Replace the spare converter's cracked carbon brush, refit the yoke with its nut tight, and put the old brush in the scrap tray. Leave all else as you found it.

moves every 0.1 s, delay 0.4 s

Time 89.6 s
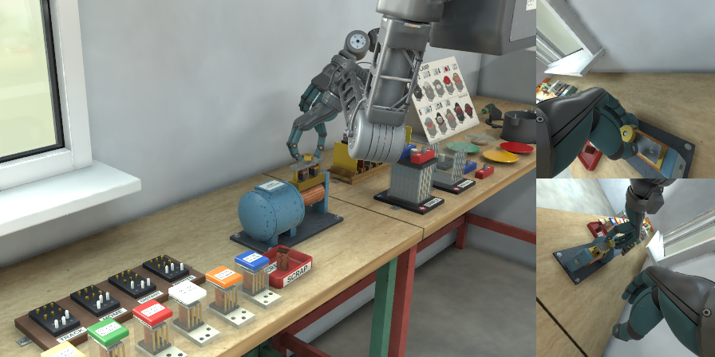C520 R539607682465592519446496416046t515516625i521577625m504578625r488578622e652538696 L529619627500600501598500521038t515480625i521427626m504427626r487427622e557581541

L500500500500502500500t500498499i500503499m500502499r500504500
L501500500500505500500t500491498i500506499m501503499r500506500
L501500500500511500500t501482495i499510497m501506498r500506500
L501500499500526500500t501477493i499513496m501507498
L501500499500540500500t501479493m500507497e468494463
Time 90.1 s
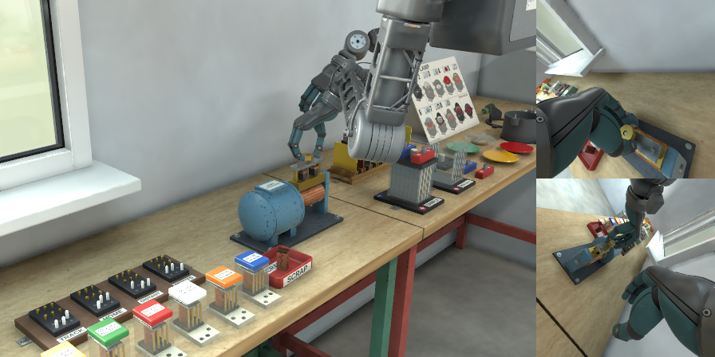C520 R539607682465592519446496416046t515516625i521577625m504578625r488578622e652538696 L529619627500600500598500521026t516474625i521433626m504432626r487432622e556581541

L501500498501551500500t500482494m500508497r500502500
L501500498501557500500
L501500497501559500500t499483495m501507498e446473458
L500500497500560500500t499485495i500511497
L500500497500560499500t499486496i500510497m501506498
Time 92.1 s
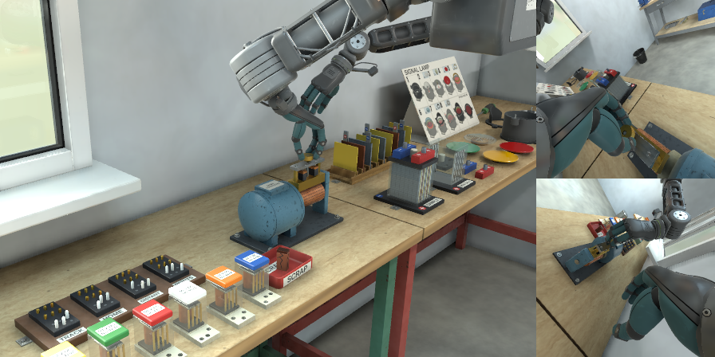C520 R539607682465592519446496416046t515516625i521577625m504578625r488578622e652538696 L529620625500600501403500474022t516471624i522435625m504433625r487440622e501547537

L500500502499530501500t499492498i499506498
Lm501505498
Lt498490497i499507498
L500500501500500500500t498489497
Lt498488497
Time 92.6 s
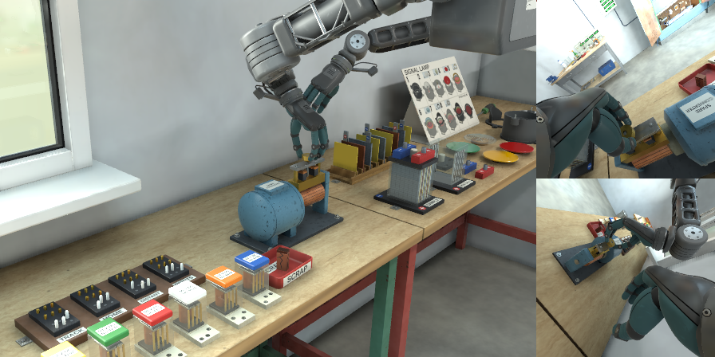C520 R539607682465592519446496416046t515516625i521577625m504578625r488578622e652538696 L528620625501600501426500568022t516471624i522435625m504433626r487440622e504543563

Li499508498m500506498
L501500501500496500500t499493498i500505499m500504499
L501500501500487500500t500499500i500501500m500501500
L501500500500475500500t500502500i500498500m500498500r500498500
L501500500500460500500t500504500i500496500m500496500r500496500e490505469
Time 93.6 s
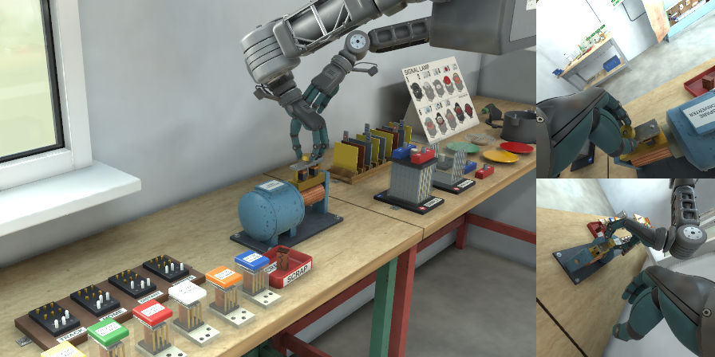C520 R539607682465592519446496416046t515516625i521577625m504578625r488578622e652538696 L528620626500600500413500549026t516473624i522433626m504431626r487439622e503544558

L502500500500447499500
L502500500501450499500e508507459
L502500501501453500500e520520462
L502500500500454500500e526526468
L502501500499455500500
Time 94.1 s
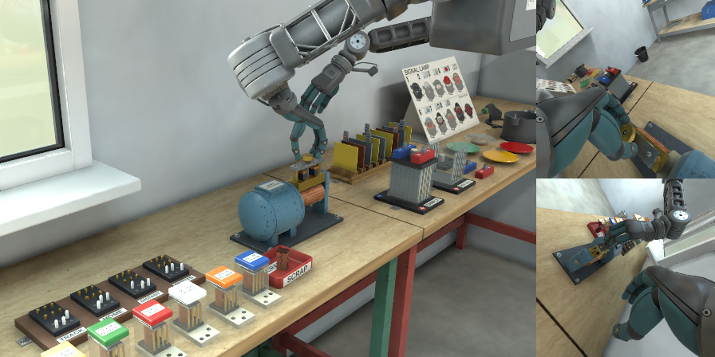C520 R539607682465592519446496416046t515516625i521577625m504578625r488578622e653538696 L529620625499600499412499453037t515479624i521427625m504427625r487427622e500546532

L500500501499454500500
L501500502500452501500
L501500502500449501500
L500500502499445501500
L499500502499443501500
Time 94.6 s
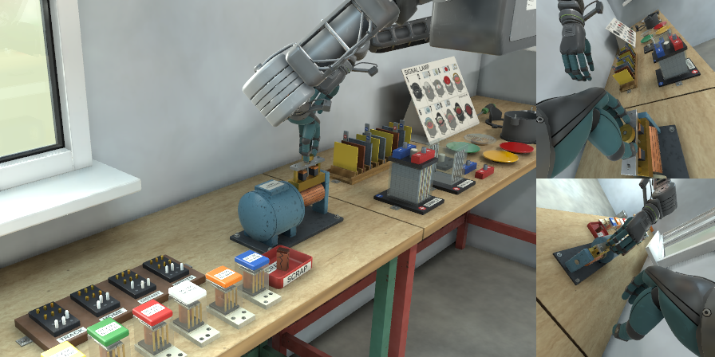C520 R539607682465592519446496416046t515516625i521577625m504578625r488578622e652538696 L530620625500600500476500403037t515479624i521427625m504427625r487426622e508554515

L499501502499442501500
L499501502499442501500
L499500502498442501500e553521546
L499500501498443500500
L500500501498446500500
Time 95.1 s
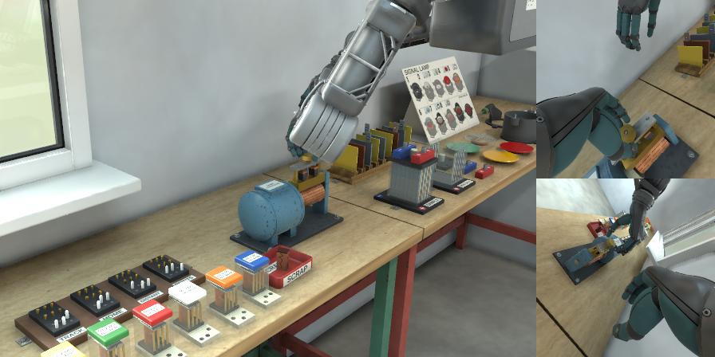C520 R539607682465592519446496416046t515516625i521577625m504578625r488578622e652538696 L530619627500600500569500428037t515479624i521427625m504427625r487426622e537575519

L501501500498465500500
hold
L500500499499497501500
hold
L501500501500500500500
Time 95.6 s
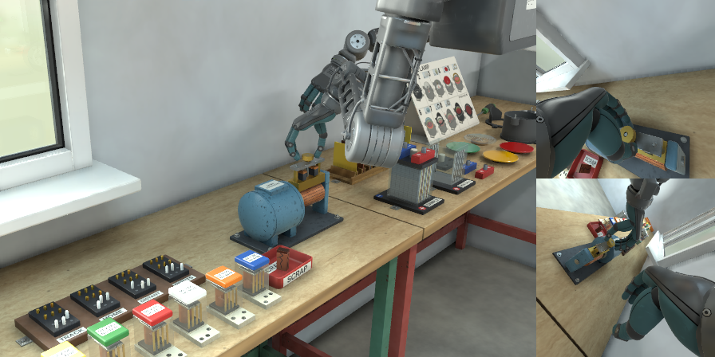C520 R539607682465592519446496416046t515516625i521577625m504578625r488578622e652538696 L529619627500600501600499508037t515479624i521427625m504427625r487426622e556581538

Lt500495500i500505500m500504500r500506500
hold
Li500505500m500504500r500506500
L500500500500501500500t500497500i500505500m500504500r500505500
L500500500500502500500t500497500m500504500
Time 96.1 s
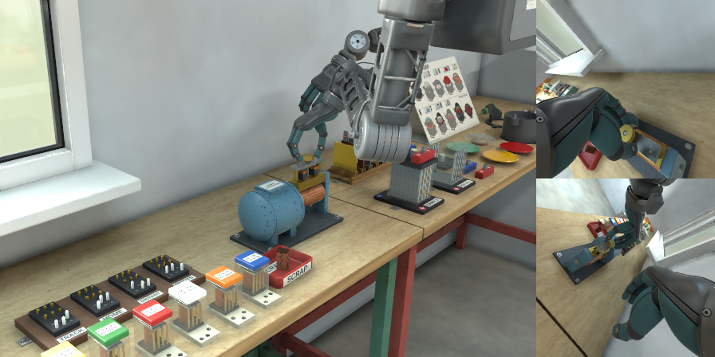C520 R539607682465592519446496416046t515516625i521577625m504578625r488578622e652538696 L529619627500600500598500521037t515479624i521427625m504427625r487426622e559581542

L500500500500505500500m500504500
L501500500500511500500t500495499i499503499m500501500r500504500e489500490
L501500500500526500500t501482495i499510497m501504498
L501500499500541500500t503472490i499516494m501508497
L502500498501551500500t502474491e459490455
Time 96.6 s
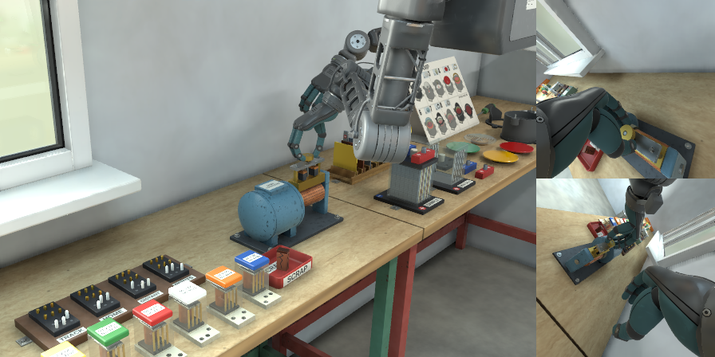C520 R539607682465592519446496416046t515516625i521577625m504578625r488578622e652538696 L529619627500600500598500520025t515474624i522434626m504433625r487435622e559581541

L501500498501556500500i499516495m500509497r500502500
L500500498501559500500t500478492i499515495
L500500497500560500500t500480493i499513496m500508497e442467466
L500500497500560499500t499483495i499511497m501507498
L499500497500559499500t499486496i499510497
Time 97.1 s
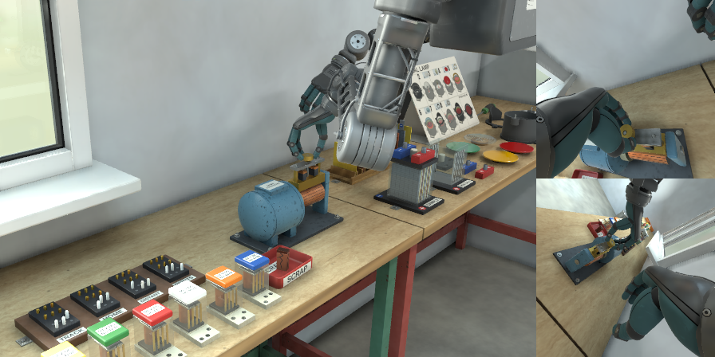C520 R539607682465592519446496416046t515516625i521577625m504578625r488578622e653538696 L530620627499600500595500468021t516471624i521436625m504433625r487439622e547580528

L499500497501554499500t499488497i499509498m501506498
L498500498501549499500t499490497i500508498m501505498
L498500498501546499500t499492498i500506498
L498500499500545499500t499493498e465466525
L498501499500545499500e469468532
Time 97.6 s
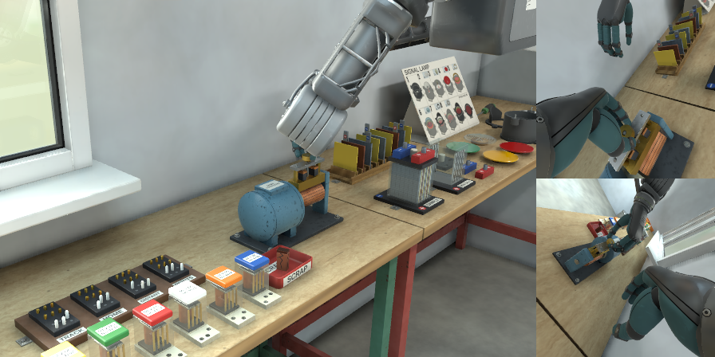C520 R539607682465592519446496416046t515516625i521577625m504578625r488578622e653538696 L530620626499600499520499402021t516471624i521436625m503433625r487440622e520564513

L496500499500546499500t501491498i499505499
L497500500501548499500t501487497i499508498m500506498
L497500500501551500500t501483495i499511497m500507498
L497500501500555500500t500484495
L498500502500559500500t500485496e504496556
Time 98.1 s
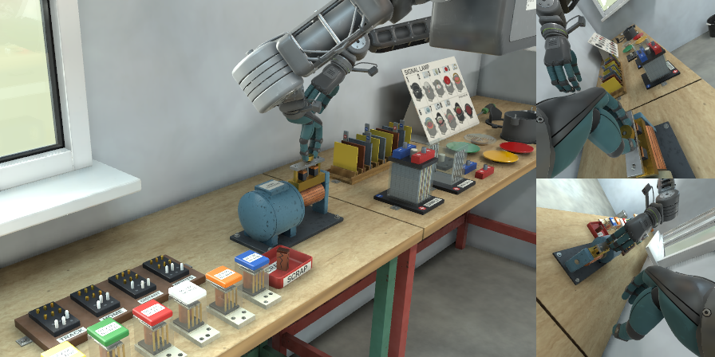C520 R539607682465592519446496416046t515516625i521577625m504578625r488578622e653538696 L530620625499600500442499419023t515472624i522436625m504433625r487440622e501547522

L498500503500560500500t499487496i499510497
L498500503500560500500
L499500503500560500500t499488497i499509498
L500499503500549501500t499489497e512491541
L500499502500527501500i500508498m501506498
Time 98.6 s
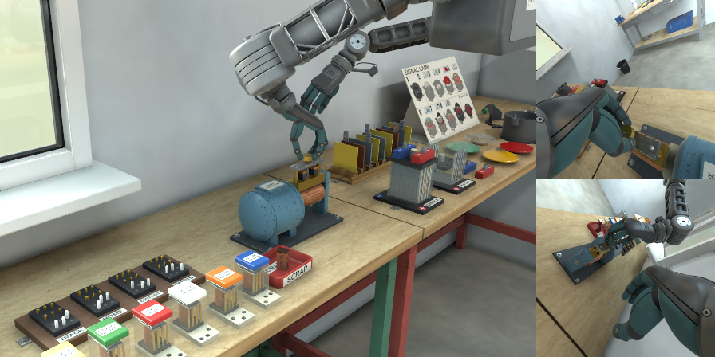C520 R539607682465592519446496416046t515516625i521577625m504578625r488578622e652538696 L528620625500600501400500497021t516471624i521436625m504433625r487440622e500545543

Lt498489497
Lt498491498i500507498
Lt498495499i499504499m500504499
hold
Lt499495499i499503499m500503499
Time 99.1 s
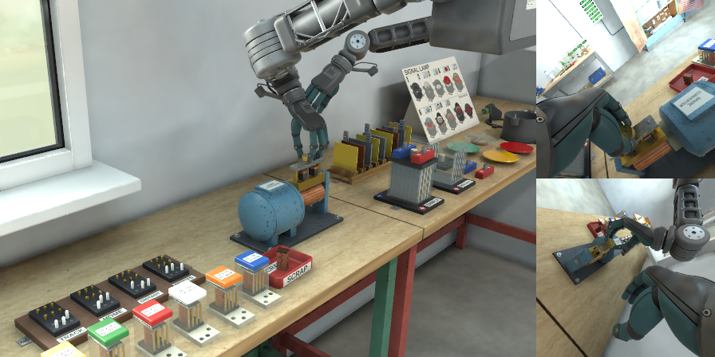C520 R539607682465592519446496416046t515516625i521577625m504578625r488578622e652538696 L528620625500600501432500574022t516471624i521436626m504433625r487440622e505542564

L501500501500492500500t500498500i500501500m500501500
L501500501500481500500t500501500i501500500m500499500r500499500
L501500500500465500500t500503500i501497500m500497500r500497500
L502501500499452500500t500505500i500496500m500495500r500494500e489507461
L501500499499444500500t500506500i499491500m500494500r500489500
L501500498499443500500i499493500m500497500r500489500
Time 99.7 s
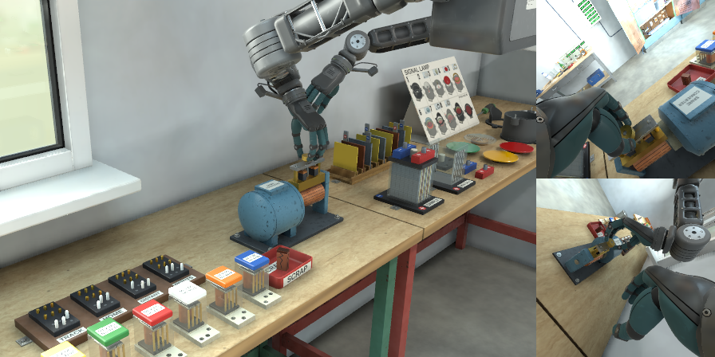C520 R539607682465592519446496416046t515516625i521577625m504578625r488578622e652538696 L528620625500600500430500572024t515472624i521435626m504433626r487440622e505542564

L501500498500443500500i499496499
L502501499500443500500e496499448
L502500500500445500500i500501500
L502500500500449499500e503502459
L503500500501452499500e515516461
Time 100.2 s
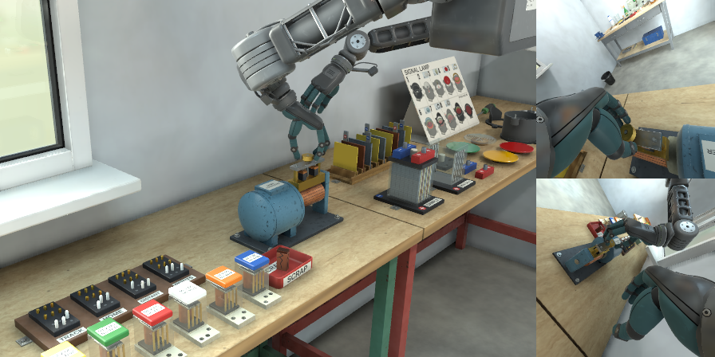C520 R539607682465592519446496416046t515516625i521577625m504578625r488578622e653538696 L528620625499600500400499499037t515478624i522427626m504426626r487430622e500545545

L503500500500454500500e524525465
L502500500500455500500
L501501501499455501500
L500500501500454501500e534531486
L501500502500450500500
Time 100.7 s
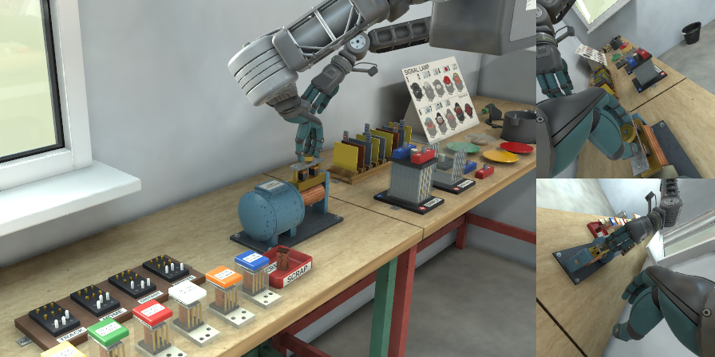C520 R539607682465592519446496416046t515516625i521577625m504578625r488578622e652538696 L529620625500600500441500419038t514480624i521427626m504427626r487427622e502547522

L500501502499446500500
L500500503499443501500
L499500503499442501500e555536526
L499501502499442501500
L499501501498443501500
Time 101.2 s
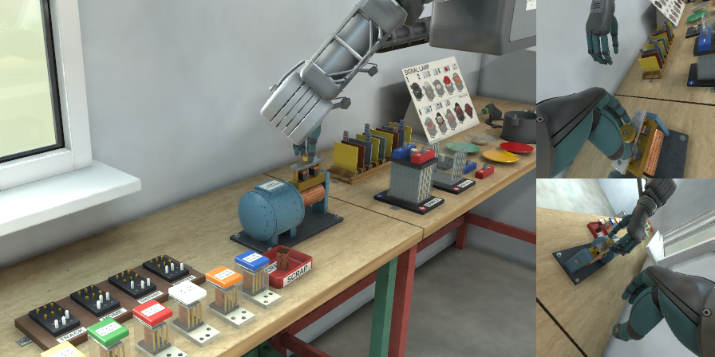C520 R539607682465592519446496416046t515516625i521577625m504578625r488578622e652538696 L530620626501600500518500402038t515480624i521427626m504427626r487427622e518562513

L500501501498443500500e550517548
L500500501498443500500
L500500501498456501500
L502500501498478501500
hold
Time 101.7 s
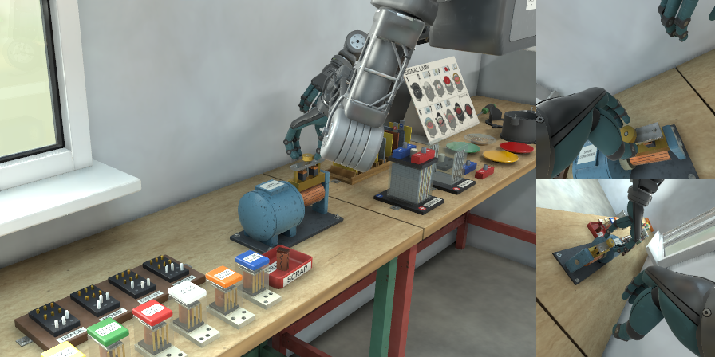C520 R539607682465592519446496416046t515516625i521577625m504578625r488578622e652538696 L529619627500600501593500462038t515480624i521427626m504427626r487427622e545579526

hold
Lt500498500i500503500m500502500r500502500
Lt500495500i500506500m500506500r500506500
L500500500i500506500
L500500500500501499500t500495500i500506500m500506500r500506500
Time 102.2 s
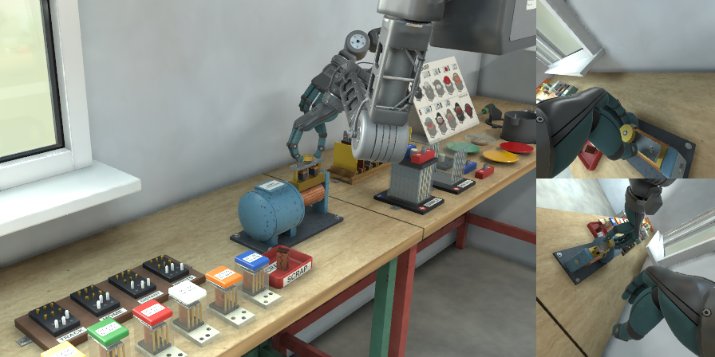C520 R539607682465592519446496416046t515516625i521577625m504578625r488578622e652538696 L529620627500600500598500521038t515480624i521427626m504427626r487427622e558581541

L500500500500502500500t500496500m500504500
L500500500500505500500t501500500m500502499r500505500
L501500500500511500500t501494498i499505498m500503498r500506500
L501500500501525500500t501488497i499508498m501504498e479498476
L501500500501540500500t501484496i499510497m501505498
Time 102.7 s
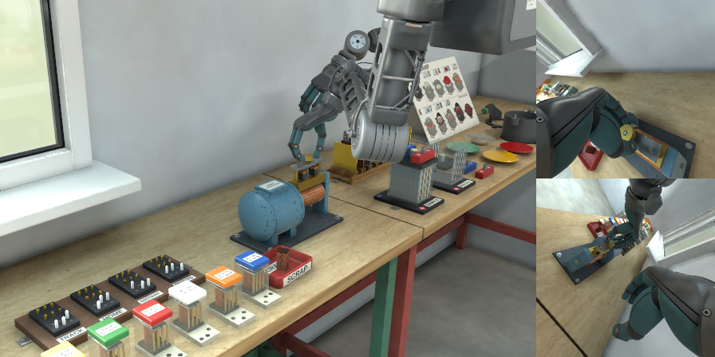C520 R539607682465592519446496416046t515516625i521577625m504578625r488578622e652538696 L529619627500600499598500520027t515475624i521433626m504432626r487433622e558581542

L501500499501552500500t501487496m501506498
L502500498501557500500t500485496i500510497e451482454
L501499498501559499500
L501499498500559499500t500484495i500511496m500506498
L501500498501559499500e443462477
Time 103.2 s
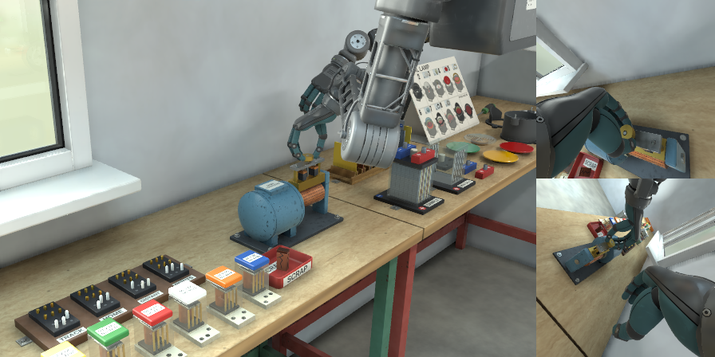C520 R539607682465592519446496416046t515516625i521577625m504578625r488578622e652538696 L529620627500600500599500487023t516472624i521435626m504433625r487440622e550581533

L501500498501559499500t500486496i499510497
L499500497501554499500
L499500498501549499500
L499500498501546499500t501487496
L498500499500544499500e472473522
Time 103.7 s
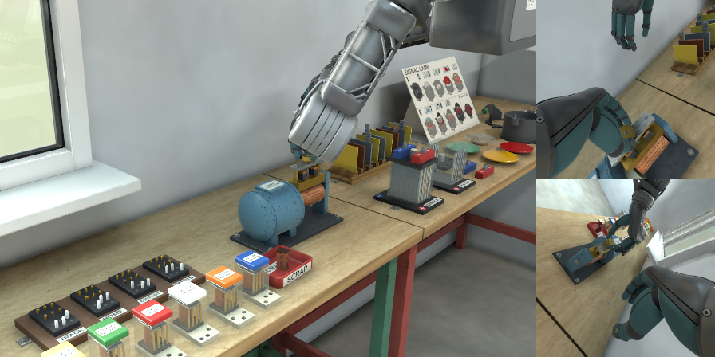C520 R539607682465592519446496416046t515516625i521577625m504578625r488578622e653538696 L530620626499600499540499408022t515471624i522436625m504433625r487440622e524568514

L498500499500544500500
L497500499500545500500
L498500500500548499500
L497500500500551499500
L497500500500555500500
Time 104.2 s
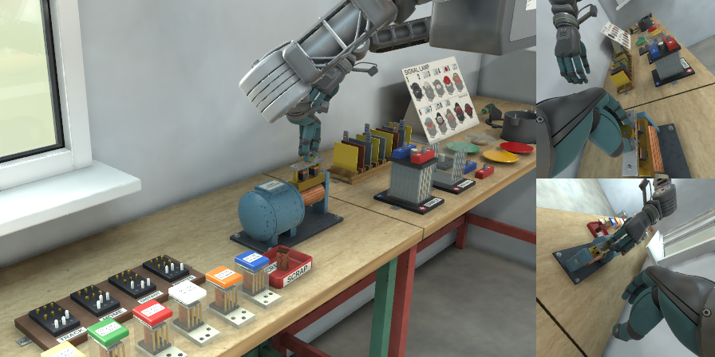C520 R539607682465592519446496416046t515516625i521577625m504578625r488578622e653538696 L530620625499600500456500410022t515471624i521435625m504433625r487440622e505550519

L498500501501558500500
L498500502500559500500t499486496i500511497
L498500502500559500500e507489557
L499500502500560501500
L499499502500551501500e509486544
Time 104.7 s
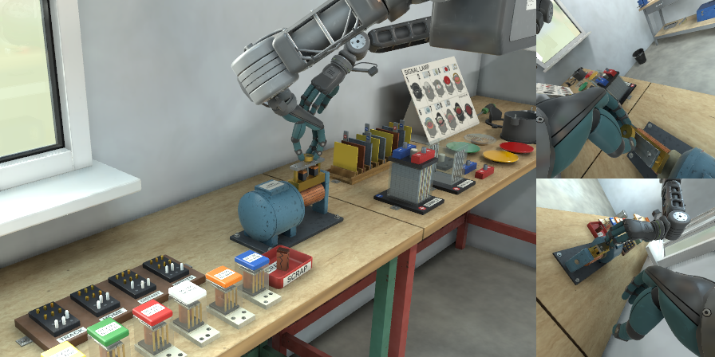C520 R539607682465592519446496416046t515516625i521577625m504578625r488578622e652538696 L529620625500600500403500475022t516471623i521435625m504433625r487440622e501548537

L499499502499530501500
hold
Lt499487497i499510497
Lt499489497i499509497
Lt499493498i499507498m501505498
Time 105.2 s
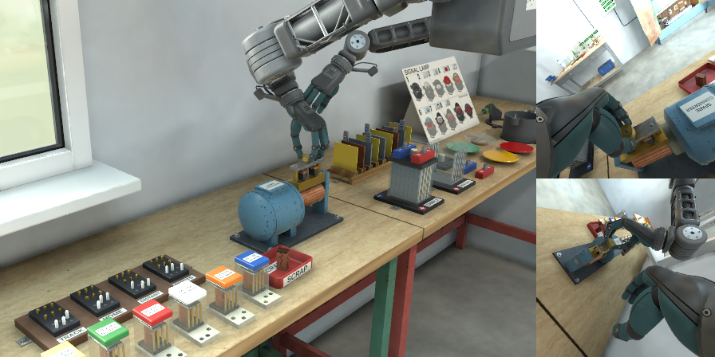C520 R539607682465592519446496416046t515516625i521577625m504578625r488578622e652538696 L528620626501600501426500568022t516471624i522436625m504433625r487440622e505544562

Li499506498m500504498
L500500501500492500500t500497499i500503499m500502499
L500500501500482500500t500501500i500499500m500499500r500499500
L501500500500467500500t500503500i500497500m500497500r500497500
L501500499500453500500t501504500i500495500m500496500r500495500
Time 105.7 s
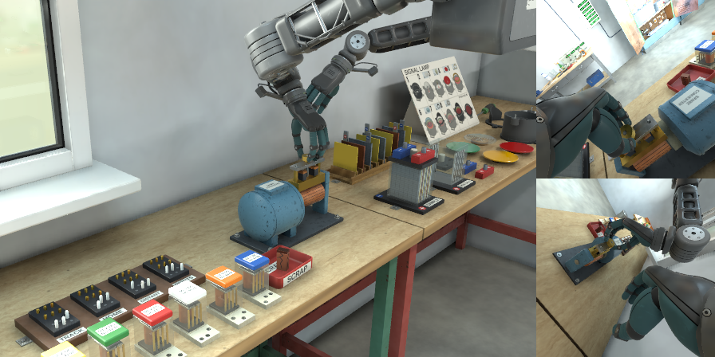C520 R539607682465592519446496416046t515516625i521577625m504578625r488578622e652538696 L528620626500600500433500574023t515472624i522435625m504433625r487440622e506543565

L501500498500445500500t500507501i500493500m500494500r500489500e488507451
L501500498499443500500t500505501i499494500m500497500r500489500
L502500499499443500500i499497500
L502500499500443500500
L502500499500445500500e497498452
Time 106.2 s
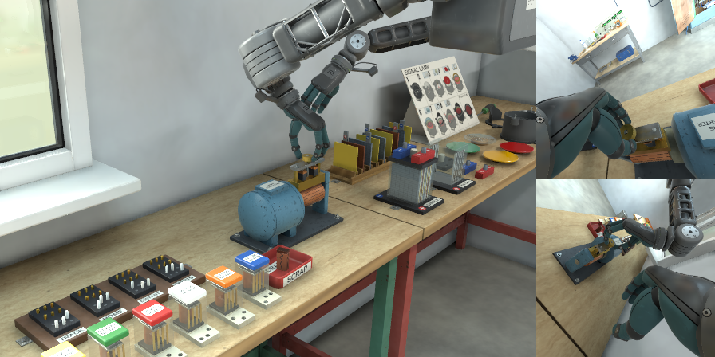C520 R539607682465592519446496416046t515516625i521577625m504578625r488578622e652538696 L528620626500600500405500531030t515475624i522431626m504429625r487436622e503545555

L502500500500448499500e502500458
L502500501500452499500e512511462
L502500501500455500500
L502500500500457501500e519518475
L501499501500456501500
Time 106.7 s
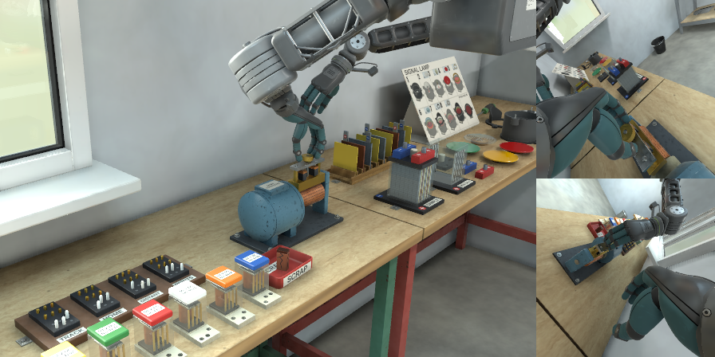C520 R539607682465592519446496416046t515516625i521577625m504578625r488578622e652538696 L529620625499600499422499438038t515480625i521427626m504427625r487426622e500547530

L502501501500454500500
L501501502500451500500
L500500502500447500500
L500500502499444500500
L500501502499442500500
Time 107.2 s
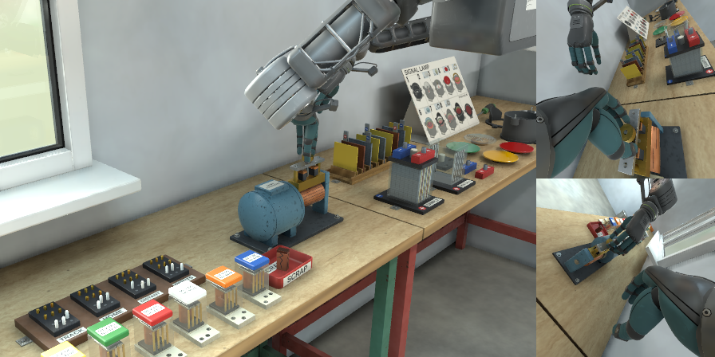C520 R539607682465592519446496416046t515516625i521577625m504578625r488578622e652538696 L530620625500600499490499401038t515480625i521427626m504427625r487426622e508554515

L499501502498442501500
L499501502498442501500e552526541
L500501502498443500500
L500501501498443500500
L501501500498453500500
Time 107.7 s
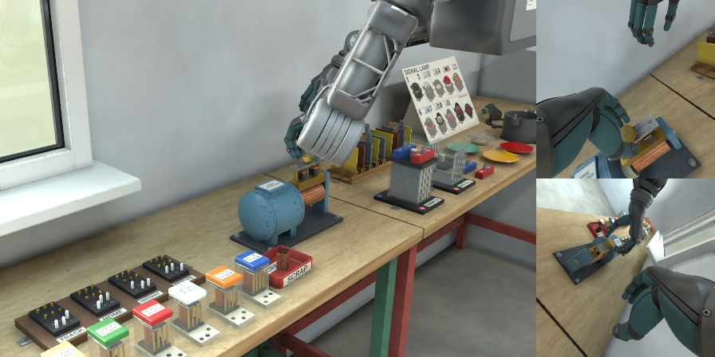C520 R539607682465592519446496416046t515516625i521577625m504578625r488578622e652538696 L529620627501600501575500433038t515480625i521427626m504427625r487426622e531572517

L502500500498473500500
hold
hold
hold
Lt500493500i500506500m500505500r500506500
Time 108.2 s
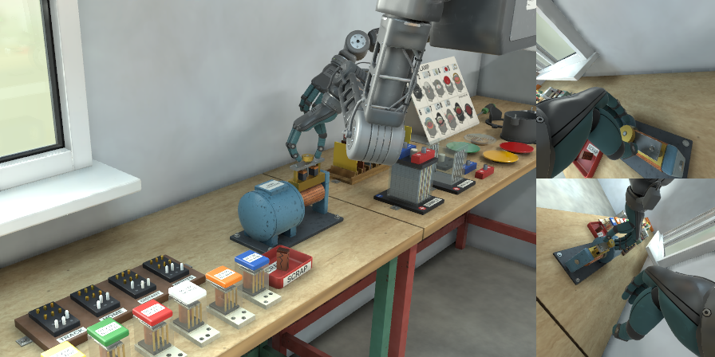C520 R539607682465592519446496416046t515516625i521577625m504578625r488578622e652538696 L529620627500600501598499518038t515480625i521427626m504427625r487426622e555581539

L500501500500501500500
Lt500493500i500506500m500505500r500506500
L500500500500502500500t500496500i500505500m500505500r500505499
L501500500500505500500t501492498i500505499m500502499r500505500e493500495
L501500500500511500500t502482494i500509497m501504498
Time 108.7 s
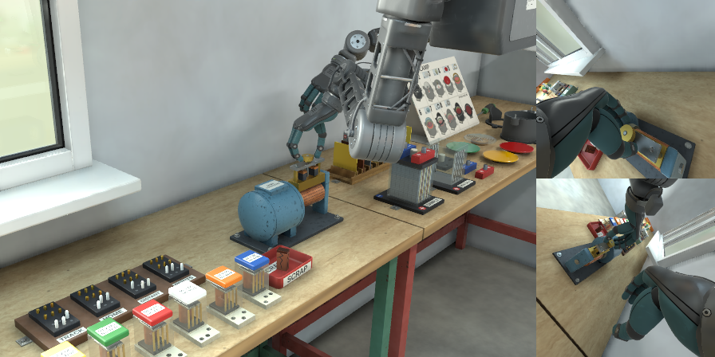C520 R539607682465592519446496416046t515516625i521577625m504578625r488578622e652538696 L529620627500600500598500521032t515477625i521429626m504429625r487429622e557581542

L501500499501525500500t502477492i499512496m501506497
L501500499501540500500t501481494i499511497
L500499498501552500500t499488497i499509498m500506499r500502500e457488456
L500499498501557500500t499485495i500510497m500506498
L500499498501559500500t499483495i500511497e445472459
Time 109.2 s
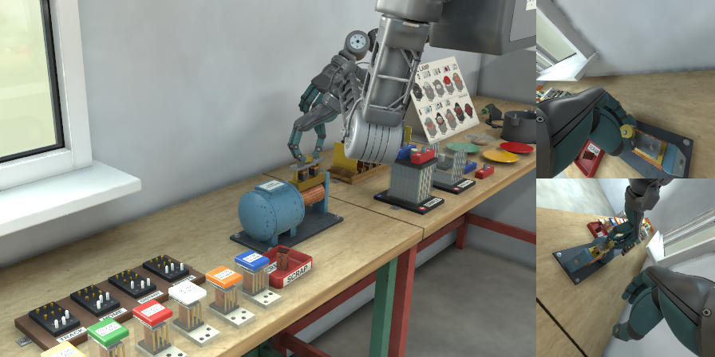C520 R539607682465592519446496416046t515516625i521577625m504578625r488578622e652538696 L529620627500600500600500509022t516470624i521434625m504433625r487436622e555581539

L500500498501560500500
L500500498501560500500t498485495i499509497
L500499498501559499500t498486496i499508498
L499499498501554499500t498487496
L498499498501549499500t499488497i499507498
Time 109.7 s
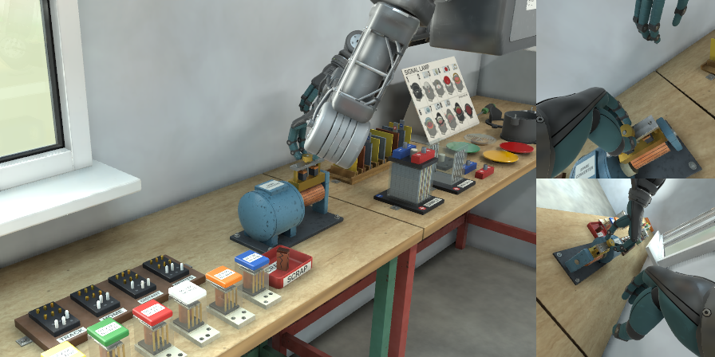C520 R539607682465592519446496416046t515516625i521577625m504578625r488578622e653538696 L530620627500600499567500425021t517470624i522435625m503433625r487439622e534574519

L498500499501545499500t499489497m501506499
L498500500501543499500e471471523
L497500500501543499500
L497500500500545500500t499489497m501505498
L498500501500548500500t498490497i500507498
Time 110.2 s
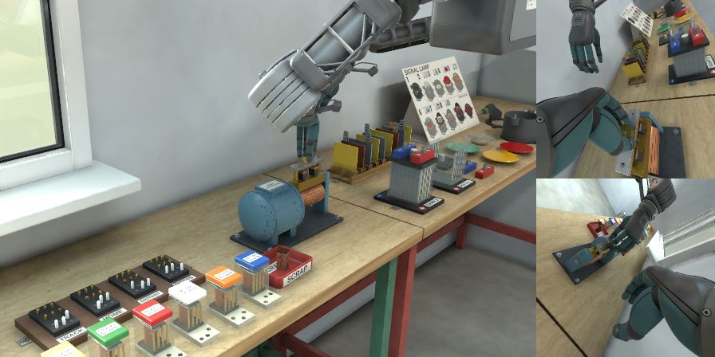C520 R539607682465592519446496416046t515516625i521577625m504578625r488578622e653538696 L530620625499600500470499404021t515470624i521435625m503432625r487439622e507552517

L497500501501552500500t498491497i500506498
L497500502501556499500t498490497
L498499502500559499500t499489496i499507498
L498499503500560500500t499485496i499509498m500507498
L499499503500560500500t499483495i499510498e509491557
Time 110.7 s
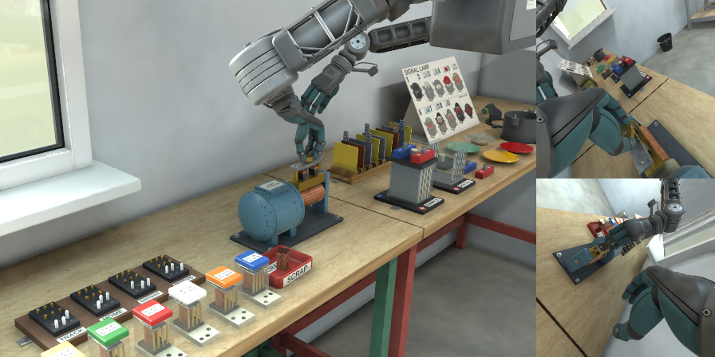C520 R539607682465592519446496416046t515516625i521577625m504578625r488578622e652538696 L529621625499600500415499447022t516470624i521435625m504433625r487439622e501547528

L500499503500560500500t499481494i499511497m500508497e509485555
L500499503500551500500t499483495i499510497m501507498
L501499503500530500500t499485496i499508498
Lt499487496i499507498m501506498
Lt498488497
